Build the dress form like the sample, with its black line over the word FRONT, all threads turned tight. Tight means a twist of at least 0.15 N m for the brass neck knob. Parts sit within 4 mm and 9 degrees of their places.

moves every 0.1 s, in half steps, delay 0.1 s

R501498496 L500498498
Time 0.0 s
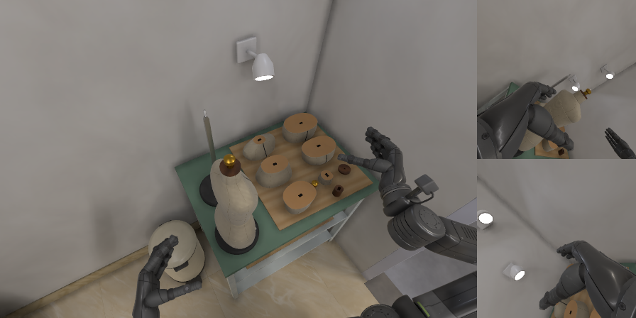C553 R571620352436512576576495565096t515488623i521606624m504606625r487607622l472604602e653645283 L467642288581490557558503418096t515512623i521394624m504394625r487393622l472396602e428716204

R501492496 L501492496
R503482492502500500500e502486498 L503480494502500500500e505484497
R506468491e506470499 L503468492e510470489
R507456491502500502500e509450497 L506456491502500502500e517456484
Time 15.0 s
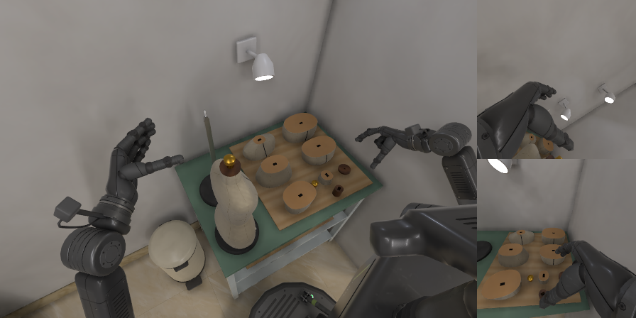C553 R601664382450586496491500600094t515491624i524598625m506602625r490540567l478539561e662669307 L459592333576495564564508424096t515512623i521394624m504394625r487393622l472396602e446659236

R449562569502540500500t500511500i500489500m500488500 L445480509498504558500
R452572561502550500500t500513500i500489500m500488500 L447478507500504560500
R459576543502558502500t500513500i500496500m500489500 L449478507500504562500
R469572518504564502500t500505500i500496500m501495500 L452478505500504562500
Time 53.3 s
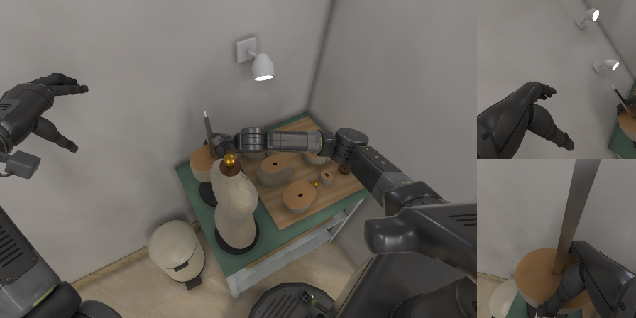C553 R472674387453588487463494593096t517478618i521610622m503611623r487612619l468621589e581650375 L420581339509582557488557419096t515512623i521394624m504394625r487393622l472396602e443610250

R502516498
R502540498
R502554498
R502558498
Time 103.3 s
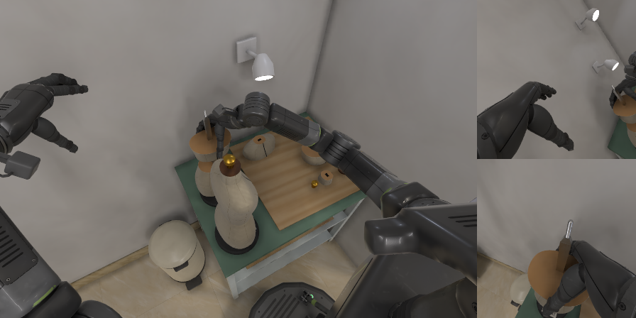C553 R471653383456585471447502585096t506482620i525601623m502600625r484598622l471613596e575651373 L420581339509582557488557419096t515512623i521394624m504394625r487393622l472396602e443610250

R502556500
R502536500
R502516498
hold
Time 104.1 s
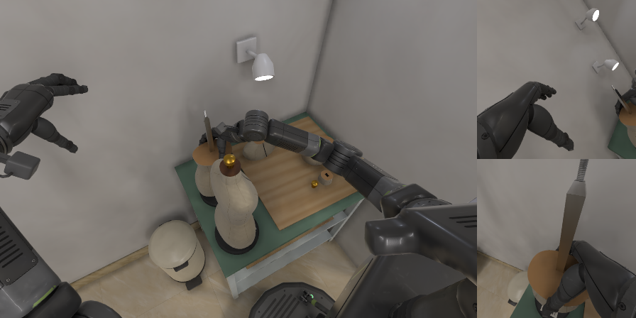C553 R471666383456585472447501585096t509481620i525601624m503600625r485598622l471613596e578658371 L420581339509582557488557419096t515512623i521394624m504394625r487393622l472396602e443610250

Rt498500499i500501500m500502500r500502500l500502499
R502500498t498500499i500502500m500502500r500502500l500503498
Rt498499499i500502500m500503500r499503500l500503497
Rt499499498i500505500m500507499r500504500l500504496
Rt502493495i498512495m501512495r502509498l499507493
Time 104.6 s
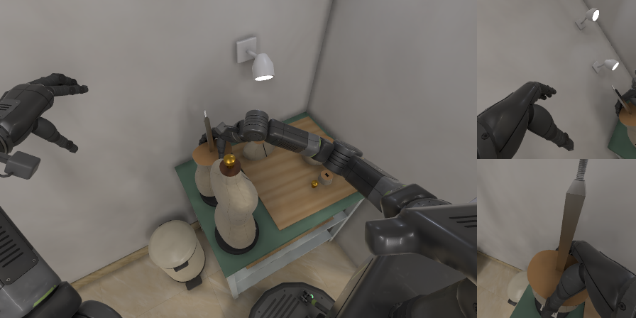C553 R472666383456585472447502585096t508477617i525604623m503603625r485600622l471615595e578658371 L420581339509582557488557419096t515512623i521394624m504394625r487393622l472396602e443610250

Rt510492493i497512494m501512495r501514494l500508493
Rt508494495i497508495r502512495
Rt504500500i498503498r501508496l500502497
Rt500505504i499500500l500501500
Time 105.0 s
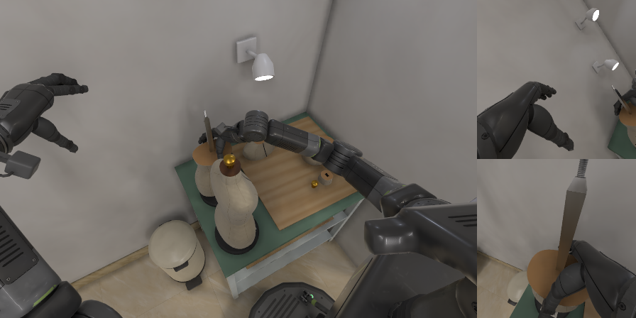C553 R471667383456585472447502585096t515469611i522616618m503615620r486614617l470621588e578658371 L420581339509582557488557419096t515512623i521394624m504394625r487393622l472396602e443610250

Rt499506504r501501499l501498502
Rt500505502l501497503
Rt500504502l501497503
Rl501497503
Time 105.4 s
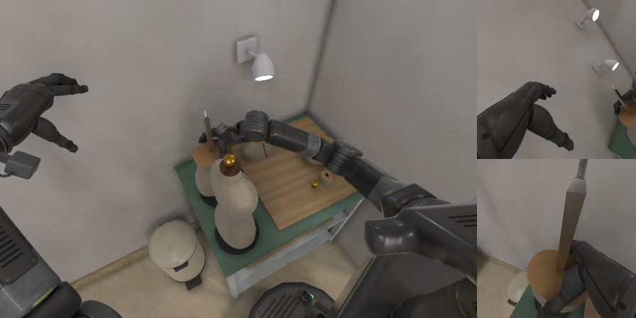C553 R472667383456585472447501585096t515476617i521616618m504616620r488617616l471618590e578658371 L420581339509582557488557419096t515512623i521394624m504394625r487393622l472396602e443610250

R502494500t502502501l500497503
R514480507t501501500l500497503
R529464516l500497503
R546454525t499500500e533474516
R558456532e543472519
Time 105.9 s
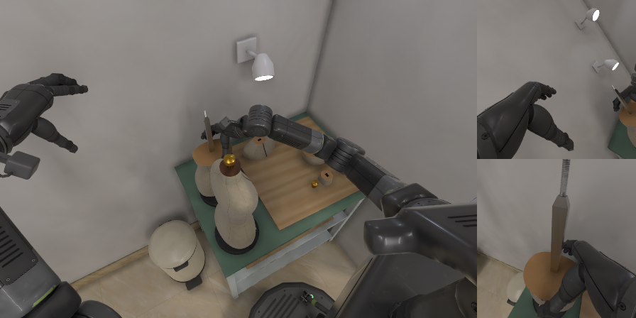C553 R475662386456585472447501585096t516478617i521616618m504616620r488617615l472615594e580657372 L420581339509582557488557419096t515512623i521394624m504394625r487393622l472396602e443610250

R554464532l500499501
R543476523
R523486512
R508494503
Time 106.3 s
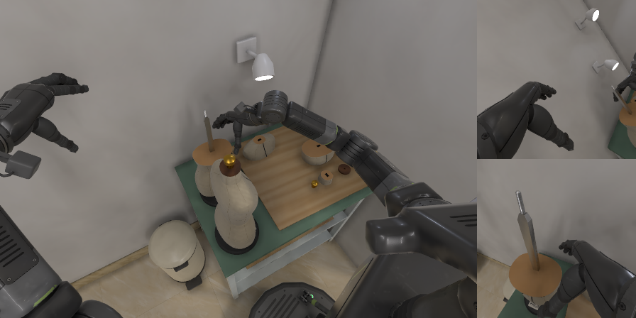C553 R485656392456585472448501585096t515478617i521616618m504616620r488617615l472614595e588653375 L420581339509582557488557419096t515512623i521394624m504394625r487393622l472396602e443610250

hold
hold
hold
hold
Re490512493
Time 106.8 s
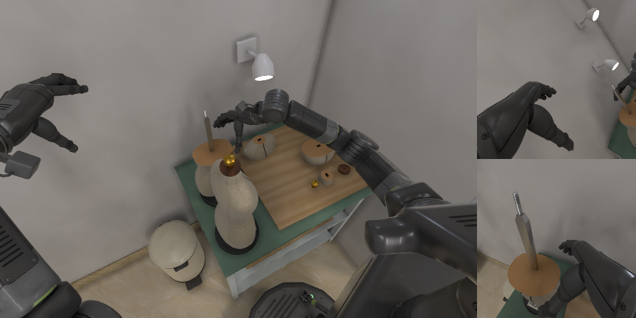C553 R485656392456585472447501585096t515478617i521616618m504616620r488617615l472614595e589652375 L420581339509582557488557419096t515512623i521394624m504394625r487393622l472396602e443610250

Re475532484
Re462548473
Re454552469
Re452548465
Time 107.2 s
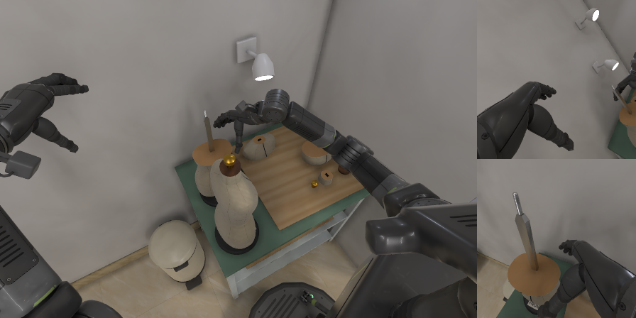C553 R485656392456585472447501585096t515478617i521616618m504616620r488617615l472614595e585658372 L420581339509582557488557419096t515512623i521394624m504394625r487393622l472396602e443610250

Re448544463
Re444540460
Re446534460
hold
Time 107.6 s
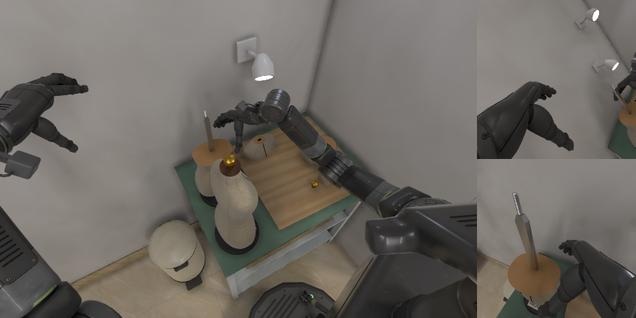C553 R485656392456585471447501585096t515478617i521616618m504616620r488617615l472614595e575668364 L420581339509582557488557419096t515512623i521394624m504394625r487393622l472396602e443610250

hold
hold
Re494500496
hold
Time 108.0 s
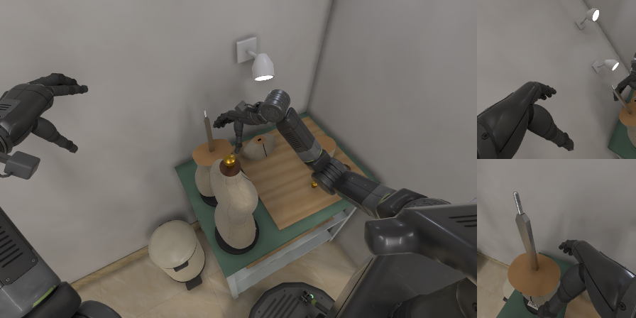C553 R485656392456585472447501585096t515478617i521616618m504616620r488617615l472614595e571670362 L420581339509582557488557419096t515512623i521394624m504394625r487393622l472396602e443610250

R506500500t500498499i500503498m500503498r500504498l500503497
R526510508t498494496i500506495m500506495r500506496l500505495
R551522517500504498500i500505496
R578536527498506498500t497496497
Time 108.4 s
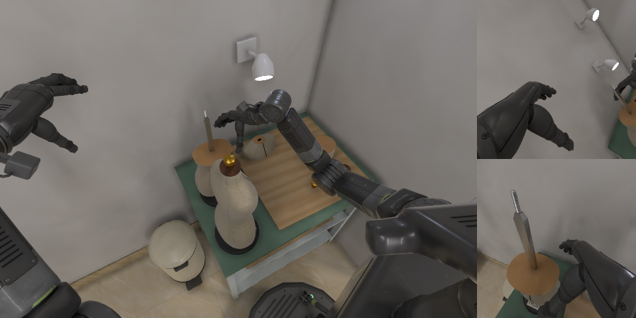C553 R487657392456585472447501585096t515476616i522619616m504619618r488620614l472616593e572671361 L420581339509582557488557419096t515512623i521394624m504394625r487393622l472396602e443610250

R594544532498506498500t501498498l500501500
R604548537498506498500t502499499
R604548537498506496500t502500500
R606548537498508496500
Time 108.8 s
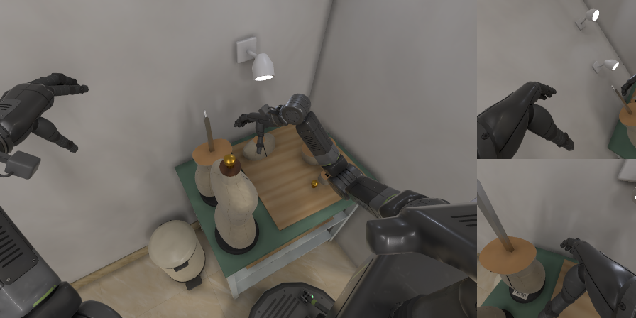C553 R505666399456586473451503587096t514471613i522621614m503622615r488622612l471619591e587677360 L420581339509582557488557419096t515512623i521394624m504394625r487393622l472396602e443610250

R604548537498508496500
R604548537498508498500
R604548535498508498500
R606550537498508496500
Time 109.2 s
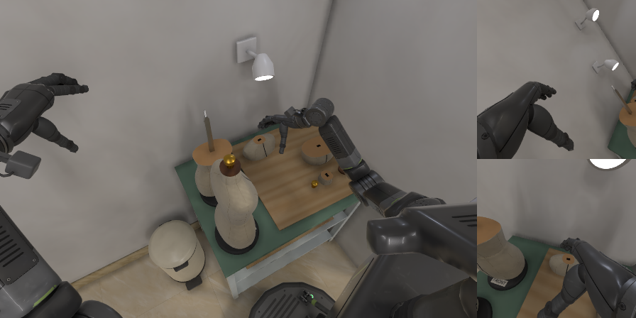C553 R527676407457586474456505590096t515472614i522621614m503622615r488622612l471618591e605681355 L420581339509582557488557419096t515512623i521394624m504394625r487393622l472396602e443610250

R602548537498506496500
R602548537498506496500e550506473
R602548535498508496500e544506473
R604550535498508496500
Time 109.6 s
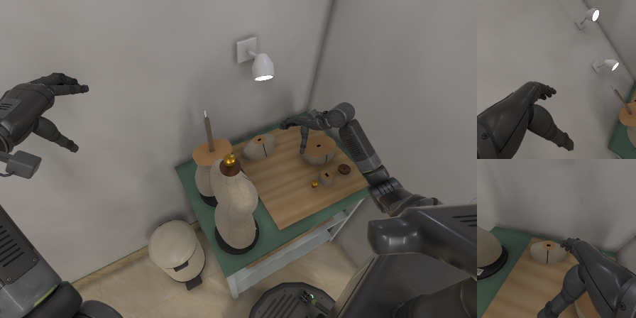C553 R549687415457587475461507592096t515472614i522621614m503622615r488622612l471618591e618683350 L420581339509582557488557419096t515512623i521394624m504394625r487393622l472396602e443610250

R602548535498508496500
R600546534498508496500
R592542532
R573532525500504498500
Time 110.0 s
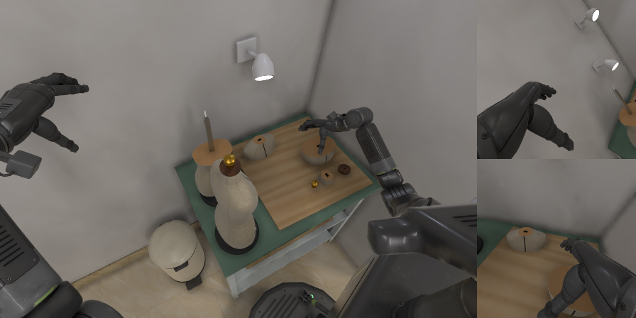C553 R570698423458587476467510594096t515472614i522621614m503622615r488622612l471618591e627682345 L420580339509582557487557419096t515512623i521394624m504394625r487393622l472396602e443610250

R549522515500504498500
R524508506
hold
hold
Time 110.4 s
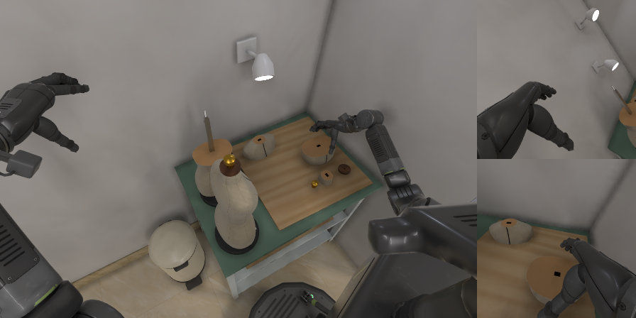C553 R582703427458588476469510594096t515472614i522621614m503622615r488622612l471618591e630681344 L420581339509582557487557419096t515512623i521394624m504394625r487393622l472396602e443610250

hold
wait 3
R498496498
hold
hold
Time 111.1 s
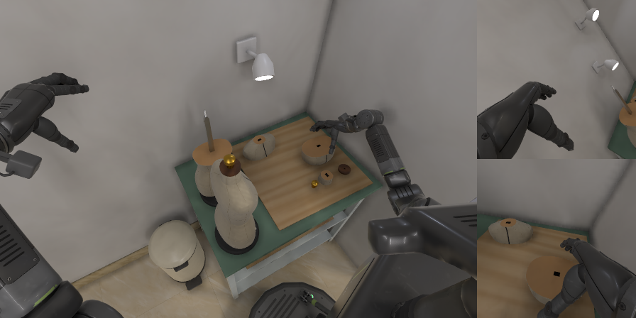C553 R582703427458588477469510594096t515472614i522621614m503622615r488622612l471618591e630681344 L420581339509582557488557419096t515512623i521394624m504394625r487393622l472396602e443610250

R500500496
R500518496
R500538496
R500550496
R500548496500502500500
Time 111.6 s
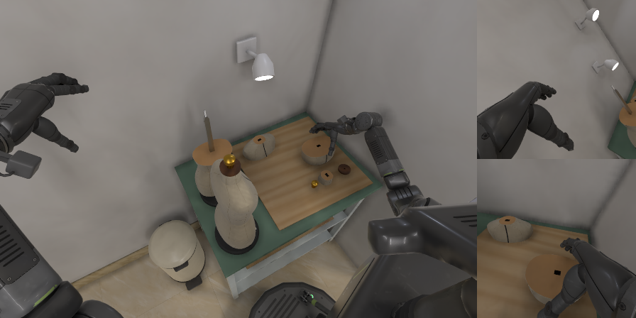C553 R582707427458588477469510594096t515472614i522621614m503622615r488622612l471618591e629683343 L420581339509582557488557419096t515512623i521394624m504394625r487393622l472396602e443610250

R500538496
R500526496
R500512496
hold
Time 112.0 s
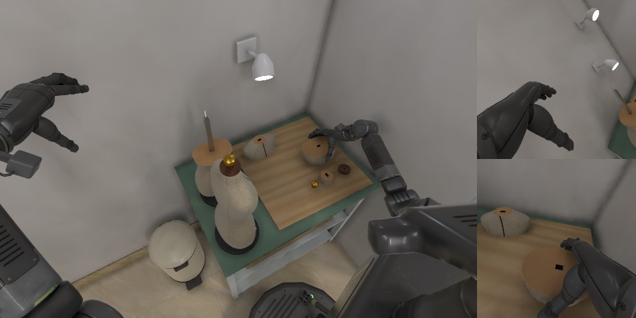C553 R582715427458588477470510595096t515472614i522621614m503622615r488622612l471619590e628685341 L420581339509582557488557419096t515512623i521394624m504394625r487393622l472396602e443610250

hold
hold
hold
Rt502499501i501495504m500495505r499495505
Rt504506505i501493505m500491505r499488505
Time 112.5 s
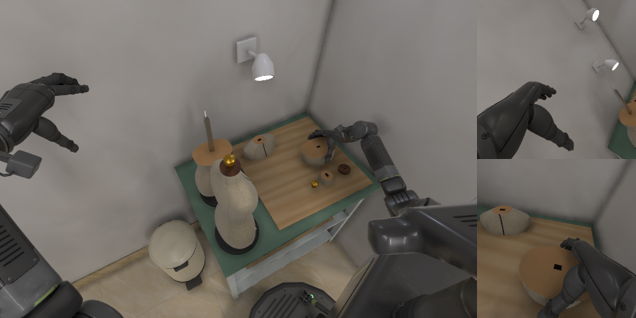C553 R582717427458588477470511595096t515472614i522621614m503622615r488622612l471619591e628685341 L420581339509582557488557419096t515512623i521394624m504394625r487393622l472396602e443610250

Rt506516509i501487506m500488504r498486505
Rt503516507i501486505m499488503r498486505
Rt498522507i501486504m499489503r498486503
Rt496525506i500486504m500491504r499486503
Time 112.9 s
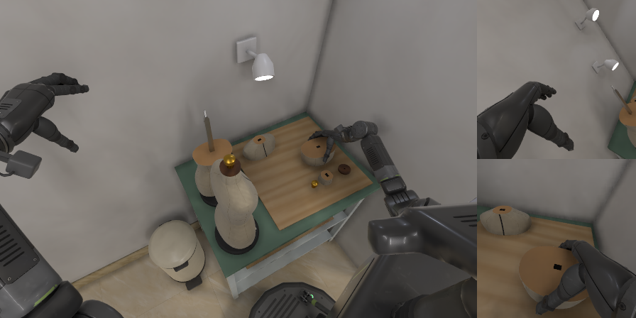C553 R582717427458588477470511595096t520484621i523609620m503610620r486608618l471618591e628685341 L420581339509582557488557419096t515512623i521394624m504394625r487393622l472396602e443610250

Rt500531506i500486503m500491503r499486502
Rt499531506i500486503m500491503r499486502
Rt494532505i501486502m500490502
Rt489533505r500486502
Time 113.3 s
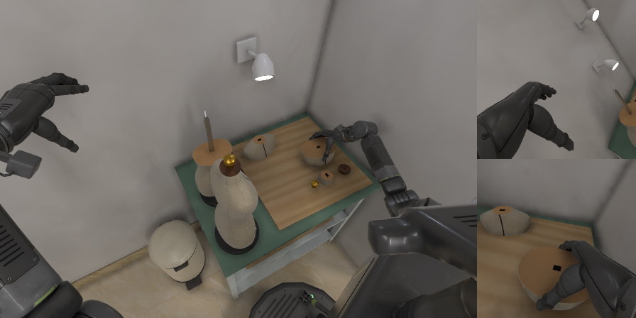C553 R582716427458588477470510595096t521485622i523604622m503605623r484604619l471618591e628685341 L420581339509582557488557419096t515512623i521394624m504394625r487393622l472396602e443610250

Rt485534504
Rt483536503i500488502m501491501
R500496498
R502482498
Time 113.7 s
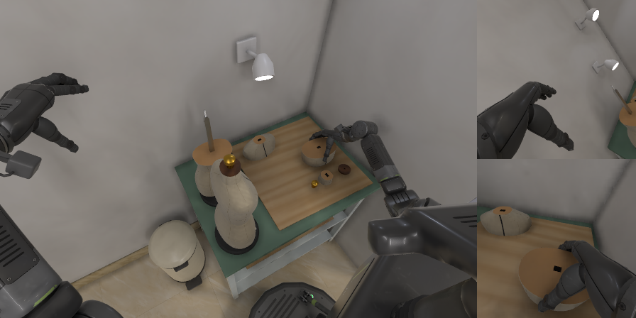C553 R581716427458588477470511595096t515484622i523602622m502604624r483603619l471618591e628685341 L420581339509582557488557419096t515512623i521394624m504394625r487393622l472396602e443610250

R502464500
R500454500
R500456498
R500470496
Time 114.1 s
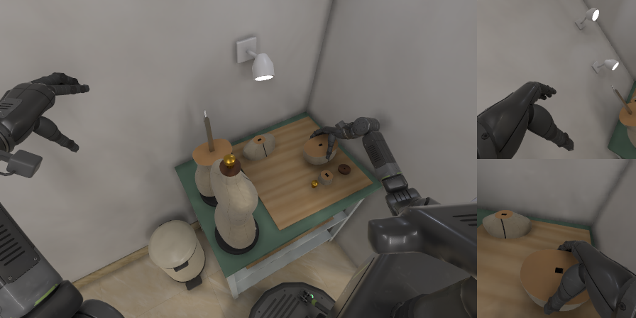C553 R582711427458588477470511595096t505485620i523601623m503605624r483605619l471618591e629684342 L420581340509582557487557419096t515512623i521394624m504394625r487393622l472396602e443610250

hold
hold
hold
R488470501
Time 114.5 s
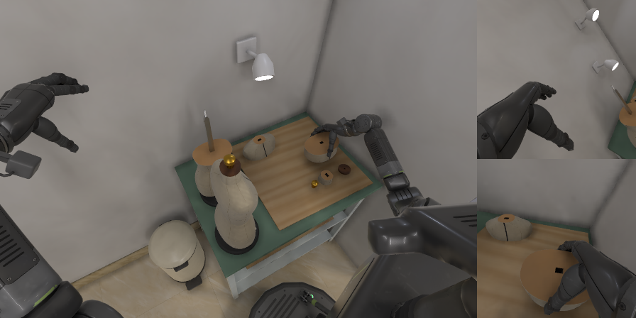C553 R582708427458588477470511595096t505485620i523601623m503605624r483605619l471618591e629683342 L420581339509582557488557419096t515512623i521394624m504394625r487393622l472396602e443610250

R476442504
R462410506
R454396503498500500500
R450380501498500500500
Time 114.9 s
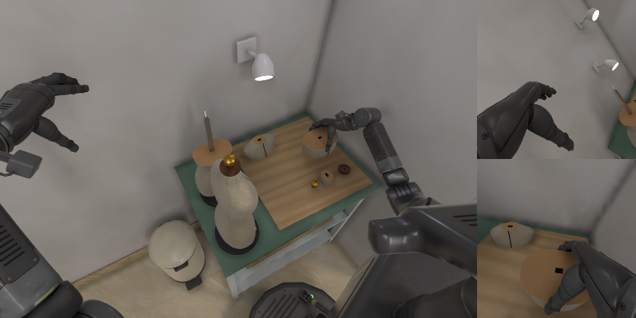C553 R577698428458588477470511595096t504485620i523601623m503605624r483605619l471618591e628680347 L420581339509582557487557419096t515512623i521394624m504394625r487393622l472396602e443610250

R450380495
R450382491
R453382487498498500500
R453382485e469448552
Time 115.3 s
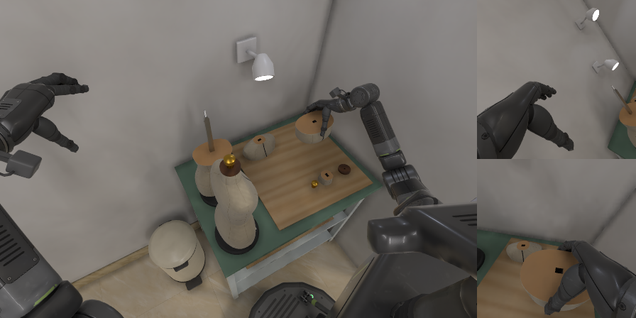C553 R567674428459588476470512595096t504485620i523601623m503605624r483606619l471618591e625671358 L420581339509582557488557419096t515512623i521394624m504394625r487393622l472396602e443610250

R453380481
R453382479
R453378477e483420545
R456380473e495406542
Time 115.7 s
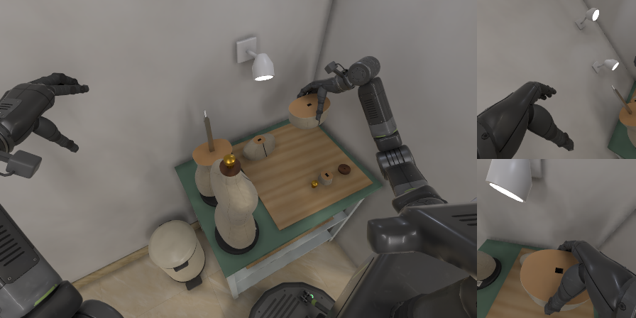C553 R557650424459588475469513594096t504485620i523601623m503605624r483606619l471618591e618659368 L420581339509582557488557419096t515512623i521394624m504394625r487393622l472396602e443610250

R458380471e496400536
R456382469498500502500e478404533
R452382469e466406528
R448386469e463406522
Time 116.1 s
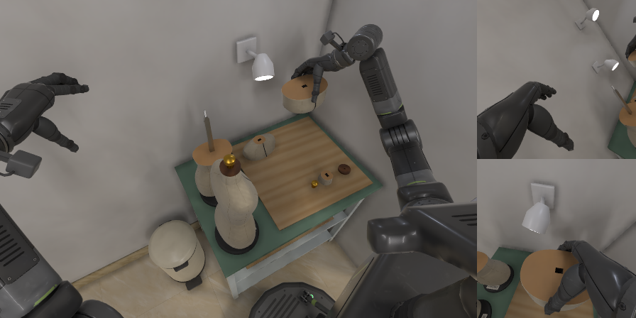C553 R547626419459588474469513594096t504485620i523601623m503605624r483606619l471618591e616639376 L420580339508582557487557419096t515512623i521394624m504394625r487393622l472396602e443610250

R446388466e459404515
R442392462500500500500e453406509
R435398458e450408503
R423414455e438420500
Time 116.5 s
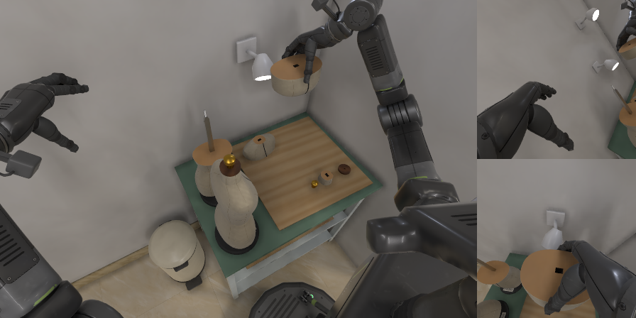C553 R536604413459587473469514594096t504485620i523601623m503605624r483606619l471618591e607620380 L420581339509582557488557419096t515512623i521394624m504394625r487393622l472396602e443610250

R413436452500500502500e436434494
R403474450e444456494
R401508452
R399524451500500500500
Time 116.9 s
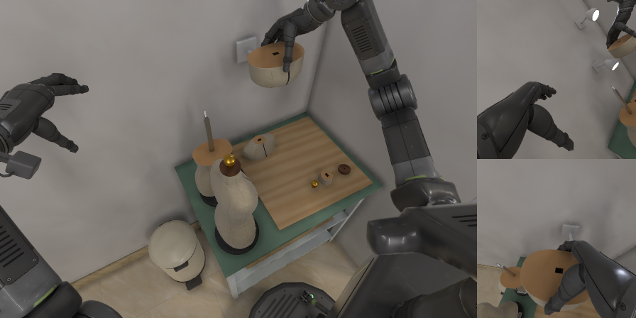C553 R518592404459587473469515594096t504485620i523601623m503605624r483606619l471618591e595606379 L420581339509582557488557419096t515512623i521394624m504394625r487393622l472396602e443610250

R397532451498500500500
R395528453
R391526453
R391520453
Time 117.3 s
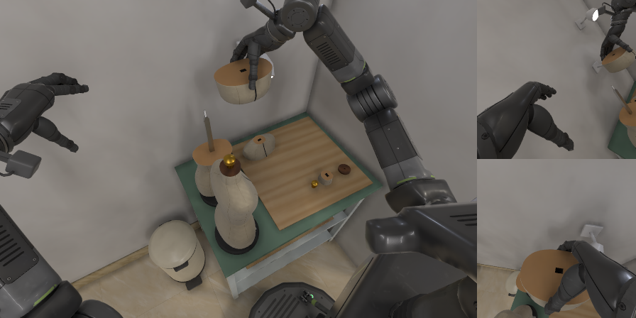C553 R496598394460587472469516594096t504485620i523601623m503605624r483606619l471618591e581606378 L420581339509582557488557419096t515512623i521394624m504394625r487393622l472396602e443610250

R397518455e421492477
R416512465e437492478
R444506474e457492479
R473502486
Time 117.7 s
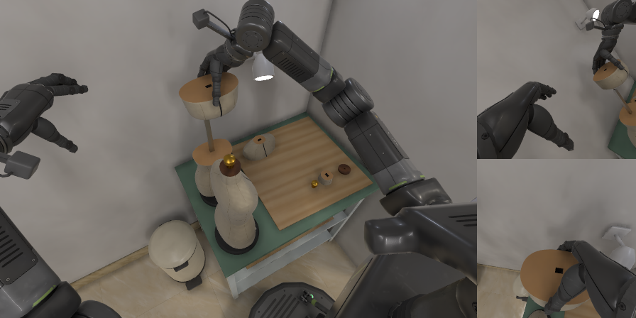C553 R475603386460587472469516594096t504485620i523601623m503605624r483606619l471618591e565605373 L420581339509582557488557419096t515512623i521394624m504394625r487393622l472396602e443610250

hold
hold
hold
hold
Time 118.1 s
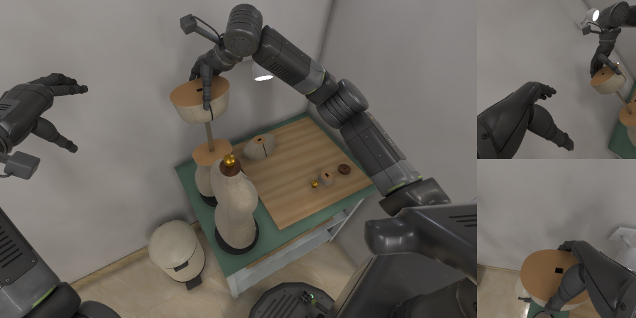C553 R471603384459587472469516594096t504485620i523601623m503605624r483606619l471618591e562604372 L420581339509582557488557419096t515512623i521394624m504394625r487393622l472396602e443610250

R502496498
hold
R504496498
hold
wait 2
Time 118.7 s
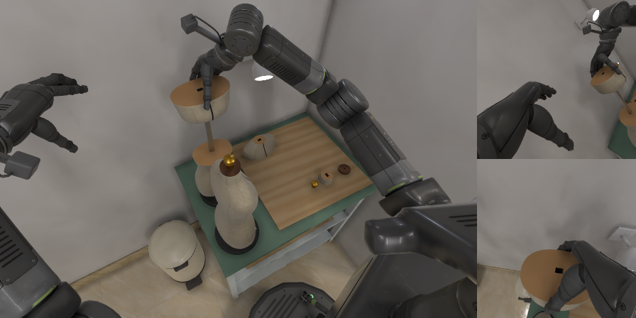C553 R471603384459587472469516594096t504485620i523601623m503605624r483606619l471618591e563604372 L420581339509582557488557419096t515512623i521394624m504394625r487393622l472396602e443610250

R504508498
R506518498
R504524498498500500500
R504524498
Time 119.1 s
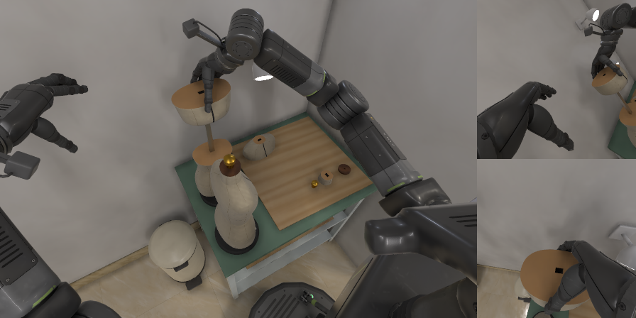C553 R471606384459587472469516594096t504485620i523601623m503605624r483606619l471618591e563606373 L420581339509582557488557419096t515512623i521394624m504394625r487393622l472396602e443610250

R502526498
R502526498
R502528498
R502530498
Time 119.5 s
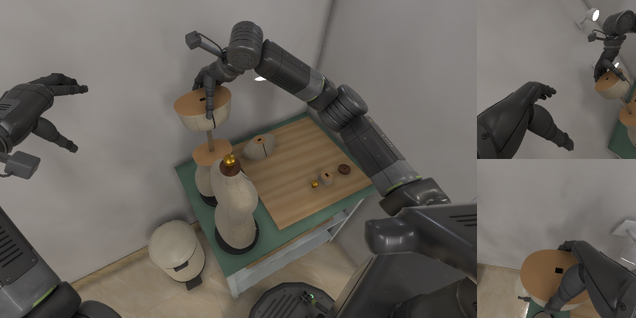C553 R471612384459587472469516594096t504485620i523601623m503605624r483606619l471618591e565610374 L420581339509582557488557419096t515512623i521394624m504394625r487393622l472396602e443610250

R502544500
R502558498t510534506
R504572498t515533507
R502578498t515532506
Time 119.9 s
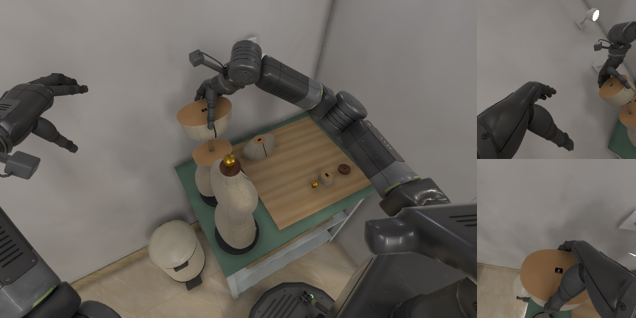C553 R471623384459587472469516594096t508485621i524601623m503605624r483605619l471618591e567616376 L420581339509582557488557419096t515512623i521394624m504394625r487393622l472396602e443610250

R500584496r501486502e520544507
R498596496t510533506r500486502e518546505
R496614496t502535506e516552503
R492624494
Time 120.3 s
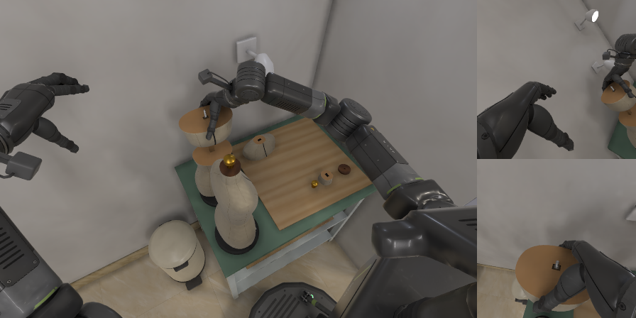C553 R473632385457586472467514593096t528480620i525601622m504603624r484602619l471619591e572623377 L421580338508582557487558419096t515512623i521394624m504394625r487393622l472396602e443610250

R492502503500500500500
Rt492536507
hold
Rt498536506
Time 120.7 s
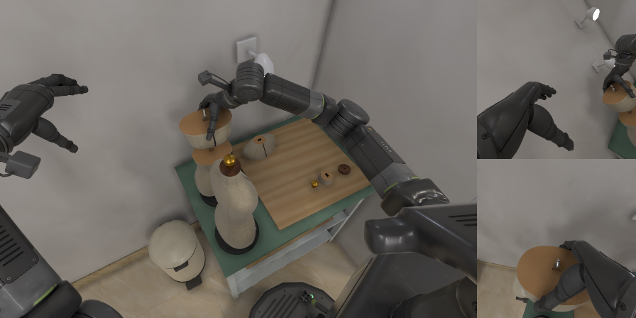C553 R472634385458586470465515593096t523481621i523601622m503603624r482602620l470618591e572624378 L419581340509582557488557419096t515512623i521394624m504394625r487393622l472396602e443610250

hold
hold
R500494504500500500500
R500492504500496500500
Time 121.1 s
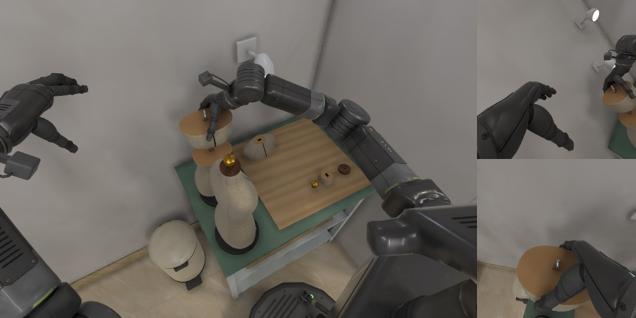C553 R472633385457586471466515593096t524482621i523601622m503603624r482602620l470618591e572625378 L420580339509582557488557419096t515512623i521394624m504394625r487393622l472396602e443610250

R500492504500494500500
R502492504500492500500
R502490502500494502500 L502498498
R502490502500496502500
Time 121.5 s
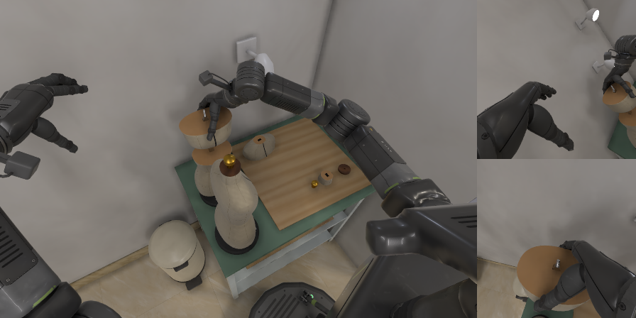C553 R472633385459586469461515591096t524483621i523602622m503604624r482602620l470618591e572624378 L420581339509582557488557419096t515512623i521394624m504394625r487393622l472396602e443610250

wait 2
R502494500500500500500
R504496500
R504502500
R504510500
